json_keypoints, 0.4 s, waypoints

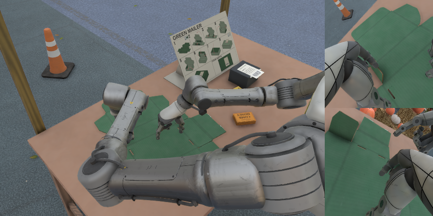R 592 -20 59, 0 -1 -100, 46 89 -1, 57, tips 10 0 134, 16 99 136, 6 47 80, -11 44 72. L 684 106 106, -31 -1 -95, -88 39 28, 52, tips 11 -4 134, 16 -99 136, 7 -47 81, -11 -43 71. Base. Camera 24 559 938, 54 -51 -67, -69 -73 0
{"right": {"points": [592.4, -19.0, 179.0, 574.2, -54.5, 59.5, 609.9, 13.9, 58.7], "thumb": [10.3, -0.2, 134.0], "index": [16.3, 99.1, 136.0], "middle": [6.4, 47.3, 80.5], "ring": [-10.8, 43.7, 71.5]}, "left": {"points": [720.9, 107.0, 220.4, 652.1, 119.9, 116.5, 715.7, 91.9, 96.1], "thumb": [11.0, -4.4, 134.1], "index": [16.1, -98.6, 135.7], "middle": [6.8, -47.3, 80.7], "ring": [-10.7, -43.4, 71.3]}, "base": [0.0, 0.0, 0.000]}

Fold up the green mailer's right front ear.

{"right": {"points": [574.3, -38.1, 220.1, 550.6, -66.6, 102.0, 586.5, -17.1, 98.7], "thumb": [11.3, 16.2, 134.4], "index": [16.7, 85.5, 135.7], "middle": [6.4, 47.3, 78.5], "ring": [-10.8, 43.7, 70.0]}, "left": {"points": [704.7, 109.2, 242.3, 637.1, 136.8, 136.9, 708.6, 85.4, 116.4], "thumb": [9.0, 8.0, 133.6], "index": [16.1, -109.5, 135.2], "middle": [6.8, -46.8, 80.5], "ring": [-10.7, -43.5, 71.1]}, "base": [-0.1, 0.2, 0.001]}
